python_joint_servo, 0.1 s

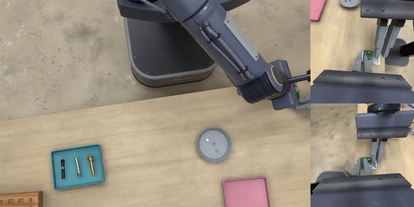R joints -31 52 1 80 31 41 95, 477 197 44, -4 68 -73, 100 6 0, 9. L joints 5 36 -12 82 23 68 65, 523 220 22, 0 -56 -83, -100 1 0, 7. Torso joints 422. Camera 592 -191 777, -17 3 -99, 15 99 1
right.servo_j([-0.539, 0.911, 0.016, 1.404, 0.548, 0.722, 1.665])
right.gripper.move(0.009)
left.servo_j([0.084, 0.633, -0.217, 1.431, 0.397, 1.185, 1.131])
left.gripper.move(0.007)
torso.move(0.422)

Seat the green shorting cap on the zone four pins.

right.servo_j([-0.562, 0.994, -0.051, 1.134, 0.358, 1.089, 1.610])
right.gripper.move(0.010)
left.servo_j([0.084, 0.635, -0.217, 1.432, 0.397, 1.183, 1.130])
left.gripper.move(0.000)
